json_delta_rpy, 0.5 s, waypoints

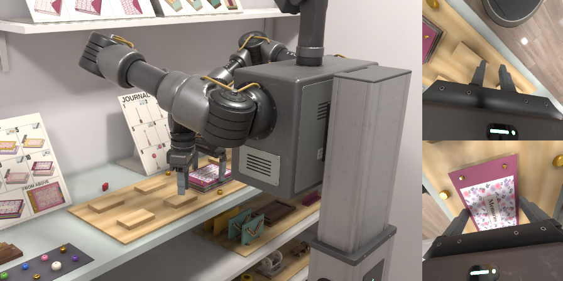R 463 -82 867, 6 -3 -100, 100 5 6, 110. L 362 121 903, 0 0 -100, -54 84 0, 29. Base. Camera -557 945 1466, 66 -68 -32, -71 -70 1

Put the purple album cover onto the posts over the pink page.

{"right": {"position": {"x": -3.1, "y": -1.1, "z": 3.6}, "rotation": {"roll": 0.4, "pitch": -2.4, "yaw": 0.1}}, "left": {"position": {"x": 0.3, "y": 0.3, "z": -0.2}}, "base": {"forward": 0.1, "left": 0.0, "turn_left": 0.0}}
